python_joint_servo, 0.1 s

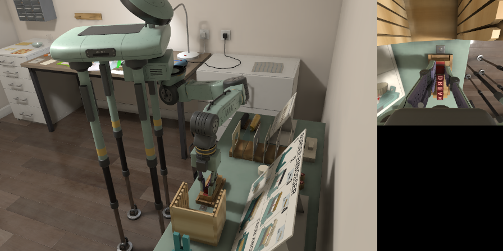R joints 32 104 86 82 -103 -96 -5, 382 -555 60, 0 0 -100, -94 34 0, 18. Torso joints 553. Base. Camera 405 -1345 760, -8 86 -50, 100 5 -6
arm.servo_j([0.563, 1.818, 1.505, 1.424, -1.806, -1.668, -0.092])
arm.gripper.move(0.018)
torso.move(0.553)
base.move(0.000, 0.000, 0.000)

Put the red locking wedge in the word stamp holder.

arm.servo_j([0.562, 1.817, 1.506, 1.425, -1.804, -1.667, -0.092])
arm.gripper.move(0.034)
